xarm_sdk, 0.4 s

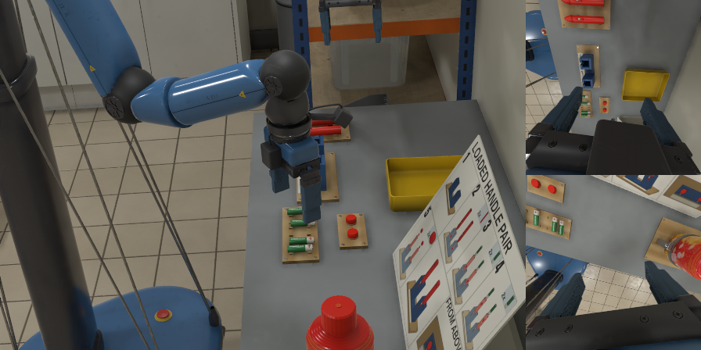R 475 -431 266, 1 0 -100, 47 -88 1, 94. L 602 79 313, 4 -6 -100, 99 -14 5, 94. Base. Camera 509 -1600 1075, -6 84 -54, 100 2 -8
right.set_servo_cartesian([474.7, -431.1, 265.5, 179.7, -0.5, 28.2])
right.set_gripper_position(850)
left.set_servo_cartesian([601.7, 78.9, 313.0, 177.1, 3.0, 81.5])
left.set_gripper_position(850)
base.move(0.0, 0.0, 0.0)

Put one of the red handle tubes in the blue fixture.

right.set_servo_cartesian([475.2, -431.2, 225.8, 179.7, -0.5, 28.2])
left.set_servo_cartesian([602.7, 78.6, 273.3, 177.0, 3.0, 81.5])
